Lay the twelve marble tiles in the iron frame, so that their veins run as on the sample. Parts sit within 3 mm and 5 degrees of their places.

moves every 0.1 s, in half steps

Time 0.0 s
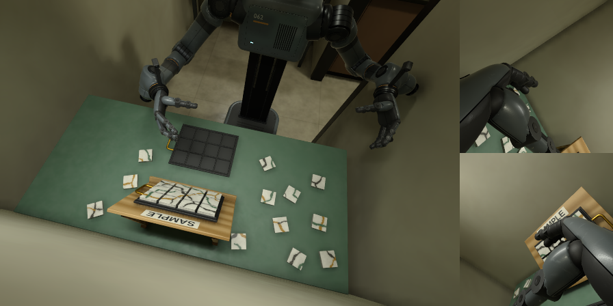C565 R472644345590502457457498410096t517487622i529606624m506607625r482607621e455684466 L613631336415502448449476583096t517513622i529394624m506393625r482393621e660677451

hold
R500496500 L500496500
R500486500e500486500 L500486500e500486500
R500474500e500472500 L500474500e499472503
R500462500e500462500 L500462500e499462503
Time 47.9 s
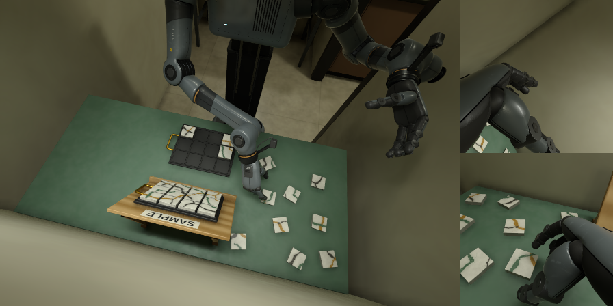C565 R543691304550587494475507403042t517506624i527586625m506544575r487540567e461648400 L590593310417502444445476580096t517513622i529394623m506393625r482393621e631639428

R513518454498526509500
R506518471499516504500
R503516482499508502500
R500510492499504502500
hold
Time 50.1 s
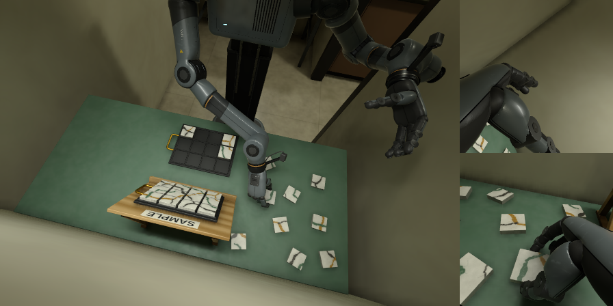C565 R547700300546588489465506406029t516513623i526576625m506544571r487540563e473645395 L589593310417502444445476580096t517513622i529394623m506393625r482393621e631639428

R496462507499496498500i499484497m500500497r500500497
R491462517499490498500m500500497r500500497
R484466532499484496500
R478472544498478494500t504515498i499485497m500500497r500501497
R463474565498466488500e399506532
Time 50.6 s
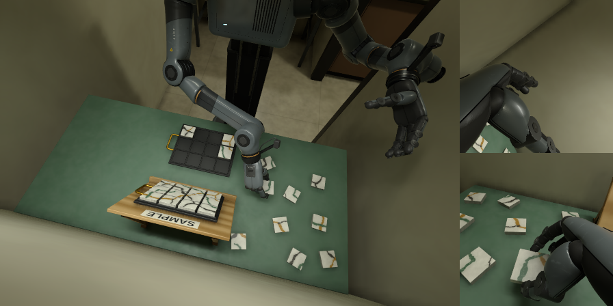C565 R543692308550586495479506402029t516514623i526576625m506544566r487541558e462647398 L589593311417502444445476580096t517513622i529394623m506393625r482393621e631639428

R449476586501452481500i499486498m500500497e370490539
R436486600502440479500t503514499m500501498r500501499e354464535
R433496604504434478500m500501498e356428516
R436500592506436484500t502514498r500501499
R439498577505442490500t502512499i499488498r500501499
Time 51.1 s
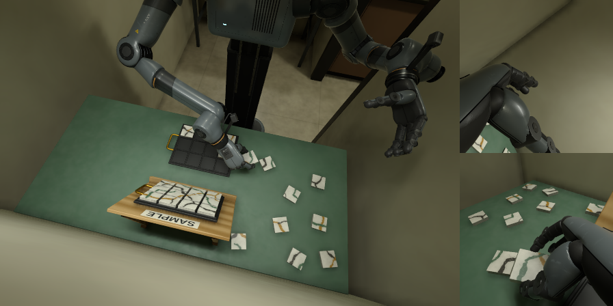C565 R526689335558577527534507406030t517513624i526576625m506545563r486542557e426634404 L589592311417502444445476580096t517513622i529394623m506393625r482393621e631639428

R447498562503450497500
R452498550501456502500t502511499i499489498
R450496548497454505500
R445496552492448509500
R439496554487442512500
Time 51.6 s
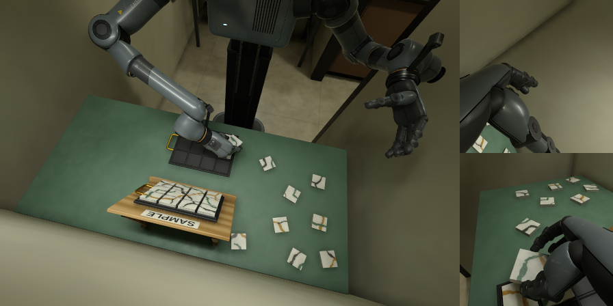C565 R511689351538580546571506430030t517513624i526576625m506545563r486543556e415615400 L589593311417502444445476580096t517513622i529394623m506393625r482393621e631639428

R432500552483438513500
R437506540484442511500
R447510531488454508500
R461512518491468505500
R476512509495480504500
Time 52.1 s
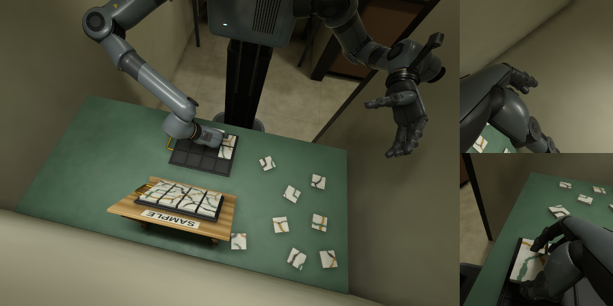C565 R497692359512588545593505464030t517513624i526576625m506545563r486543556e412612403 L589593311417502444445476580096t517513622i529394623m506393625r482393621e631639428

R490508503
R498502501500496500500
R500500500
hold
R500502500
R501514502488502495500
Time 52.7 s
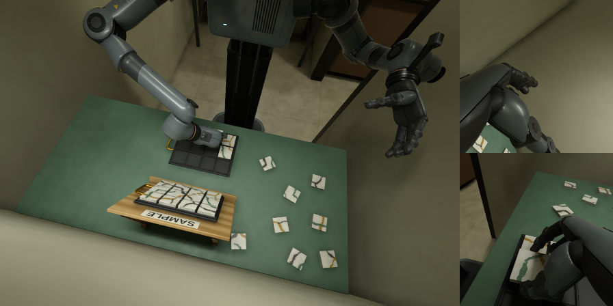C565 R496693360511588546594505467030t517513624i526576625m506545563r486543556e412613403 L589593311417502444445476580096t517513622i529394623m506393625r482393621e631639428

R500528506474502491500
R498524509471502492500
R498510509475500495500t502509499i499491498
R497502509487500498500t501503500i500497500
R495502510t500499500i500501500
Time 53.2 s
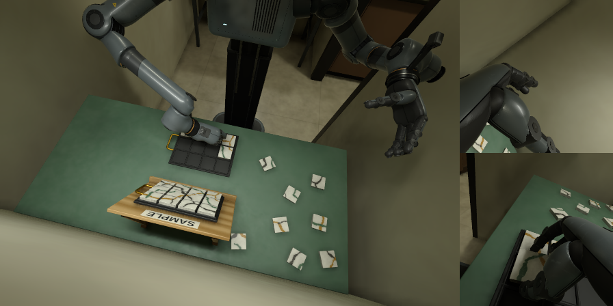C565 R496697361517595527594493466031t517513624i526576625m506545563r486543556e408614411 L589592311417502444445476580096t517513622i529394623m506393625r482393621e631639428

R495500506t500499500i500501500
Rt500498500i500501500
Rt500498500i500502500
Rt500495500i501506500m500500501r500500501
Rt500496500i501509500m500499505r500499505
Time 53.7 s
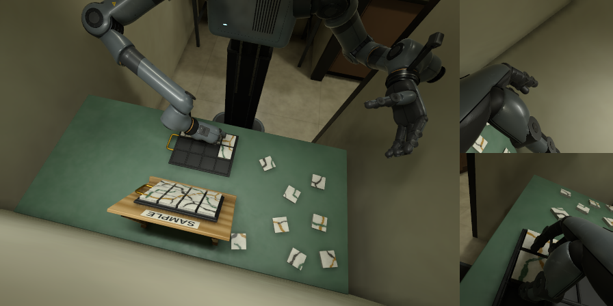C565 R495697362517595527594493466036t517510624i527580625m506545563r486543556e408614412 L589593311417502444445476580096t517513622i529394623m506393625r482393621e631639428

R500500500t500498500i500506500m500500506r500497506
Ri500502500m500500506r500498507
R502486501501500510500t500499500i500501500m500500506r500499505
R502470499502502520500m500500505r500500504e496468480
R496464495505506515500m500500504e494466485
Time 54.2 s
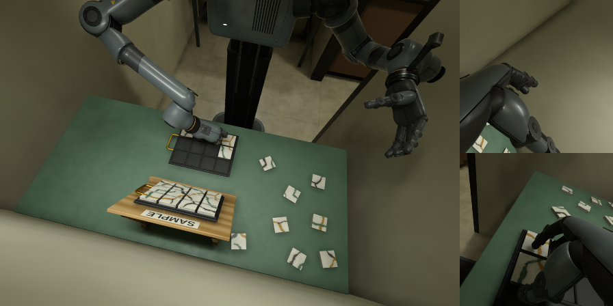C565 R495694362510596528594500466042t517507624i527586625m506544573r487540565e408610409 L589593311417502444445476580096t517513622i529394623m506393625r482393621e631639428

R486464489510510505500
R463458480522520496500
R440444468534530488500
R428428461539536482500
R422416456535538479500
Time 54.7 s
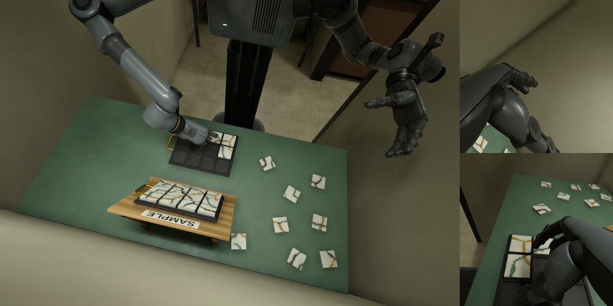C565 R484680356522586545585506447042t517506624i527586625m506544575r487540566e404603412 L589593311417502444445476580096t517513622i529394623m506393625r482393621e631639428

R421410459525538484500
R422406463512540492500
R423404467499540502500e478432552
R426406468490538509500e483422555 Le501498502
R432410468486538515500
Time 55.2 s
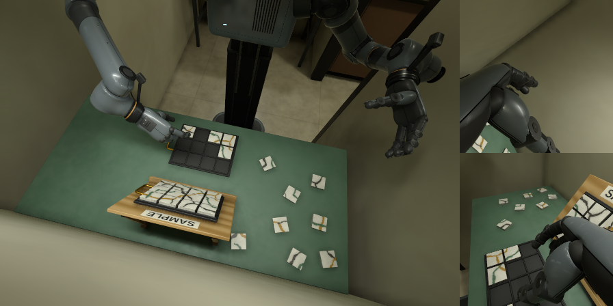C565 R464655345542582539560507420042t517506624i527586625m506544575r487540566e399587424 L589592311417501444445476580096t517513622i529394623m506393625r482393621e631639428

R439418472485534519500
R451432477489528518500
R461446482491522513500
R473464487494514508500
R483480491499508502500
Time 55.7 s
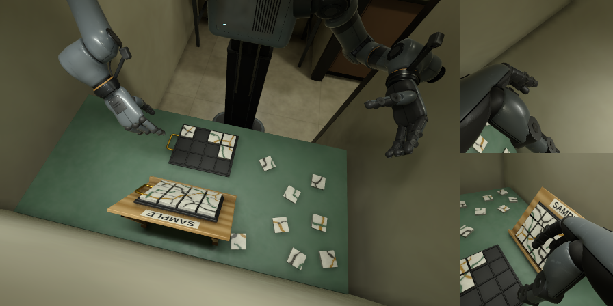C565 R451638338537590520538505408042t517506624i527586625m506544575r487540566e398575435 L589593311417501444445476580096t517513622i529394623m506393625r482393621e631639428

R490490495500504500500
hold
hold
hold
hold
Lm500512501r501507501
